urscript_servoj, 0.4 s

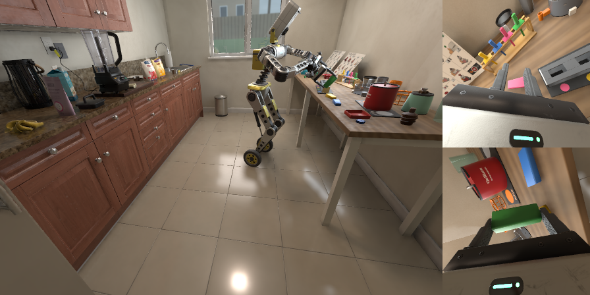R joints 60 41 -70 119 20 -75 -16, 535 -117 951, 82 11 -56, -57 6 -82, 94. L joints 90 104 -101 131 -151 46 21, 429 445 980, 82 21 -53, -21 -75 -63, 32. Torso joints 385. Base. Camera 665 -1787 1247, -49 71 -50, 84 55 -4
servoj([1.0460, 0.7224, -1.2201, 2.0721, 0.3437, -1.3035, -0.2734]) # right
rq_move(37) # right
servoj([1.5647, 1.8151, -1.7612, 2.2908, -2.6269, 0.7961, 0.3703]) # left
rq_move(180) # left
set_torso([0.385])
set_base([0.000, 0.000, 0.0000])

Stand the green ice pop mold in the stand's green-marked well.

servoj([1.1120, 0.6758, -1.3071, 1.9608, 0.3367, -1.1561, -0.5171]) # right
rq_move(50) # right
set_base([0.000, 0.000, 0.0003])
